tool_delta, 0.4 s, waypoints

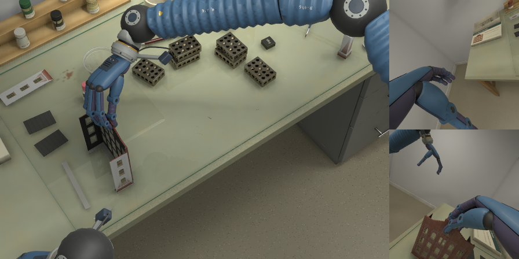R -206 1230 841, -3 85 -52, -74 -37 -56, 0, tips 16 34 144, 23 50 143, 6 47 142, -11 46 137. L -272 1148 421, 0 100 0, 99 0 -17, 116, tips 15 27 139, 23 -111 142, 6 -111 142, -10 -112 137. Camera 1410, -1 83 55, 100 1 0

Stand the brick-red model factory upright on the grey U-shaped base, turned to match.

R500500502500500500502t500499500i500501500m500501500r500501500 L499500499500500500500
